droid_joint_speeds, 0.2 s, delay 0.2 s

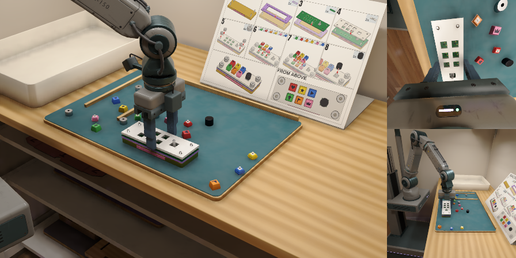R joints 18 18 -16 112 6 51 43, 440 -233 827, 0 0 -100, 98 18 0, 58. Torso joints 344. Camera -167 -991 1428, 58 63 -52, 73 -68 0

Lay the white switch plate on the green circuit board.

[-0.01, -0.02, 0.00, -0.02, -0.01, 0.04, 0.02, 0.52, 0.000]
